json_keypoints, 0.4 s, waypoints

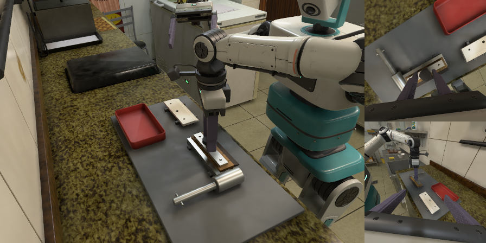R 365 -244 224, 41 78 -48, 86 -50 -7, 128. L 443 87 76, 0 0 -100, -26 -97 0, 48. Base. Camera 683 609 543, -25 -78 -58, -94 33 -5
{"right": {"points": [316.1, -337.2, 281.6, 301.1, -207.1, 229.5, 429.0, -280.8, 218.7]}, "left": {"points": [443.0, 87.0, 195.7, 434.4, 53.9, 75.8, 452.0, 119.1, 75.6]}, "base": [0.0, 0.0, 0.000]}

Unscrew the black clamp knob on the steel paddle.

{"right": {"points": [316.1, -337.3, 281.4, 301.1, -207.1, 229.3, 428.9, -280.9, 218.5]}, "left": {"points": [443.3, 86.4, 195.9, 413.0, 70.9, 76.0, 473.4, 101.4, 75.8]}, "base": [-0.1, 0.0, 0.000]}
